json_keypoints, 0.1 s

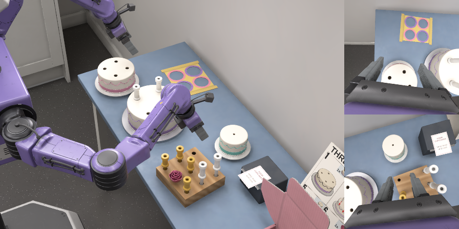R 623 -307 178, 44 -1 -90, -3 -100 0, 46. L 609 238 184, 46 -7 -88, -15 -99 0, 94. Base. Camera -41 -1410 1474, 33 65 -69, 89 -45 1
{"right": {"points": [570.7, -305.3, 286.1, 624.3, -273.7, 178.3, 622.5, -340.0, 178.3]}, "left": {"points": [553.5, 246.4, 289.6, 600.3, 181.6, 183.5, 617.6, 294.3, 183.5]}, "base": [0.0, 0.0, 0.000]}

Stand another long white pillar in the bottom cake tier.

{"right": {"points": [586.7, -369.4, 281.6, 640.9, -339.0, 173.7, 637.6, -405.2, 173.8]}}
